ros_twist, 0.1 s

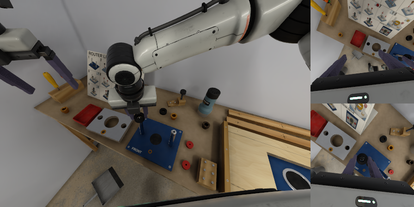R 410 32 169, 26 0 -97, 1 -100 0, 43. L 464 310 296, 21 2 -98, 8 -100 0, 128. Base. Head -6 47. Camera 149 -8 514, 68 -7 -73, -10 -99 0

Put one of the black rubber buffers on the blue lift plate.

right_twist: {linear: {x: 0.002, y: 0.001, z: -0.017}, angular: {x: 0.00, y: 0.00, z: 0.00}}
right_gripper: {position: 0.041}
left_twist: {linear: {x: 0.000, y: 0.000, z: 0.000}, angular: {x: 0.00, y: 0.00, z: 0.00}}
left_gripper: {position: 0.128}
cmd_vel: {linear: {x: 0.000, y: 0.000}, angular: {z: 0.00}}
head: {pan: 0.00, tilt: 0.00}
